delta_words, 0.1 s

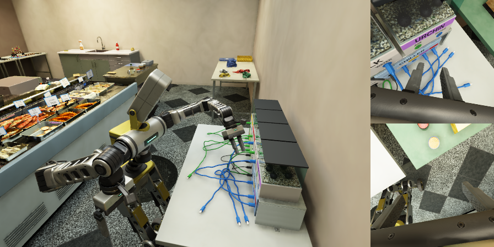R -210 550 457, 0 100 0, -50 0 -87, 110. L 271 621 917, 32 80 -51, -85 0 -53, 32. Base. Camera 911, -1 45 89, 100 2 0

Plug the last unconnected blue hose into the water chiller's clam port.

R right 0 L left 11 down 18 near 52 tipnear 3 cw 5 tipright 1 B500500500
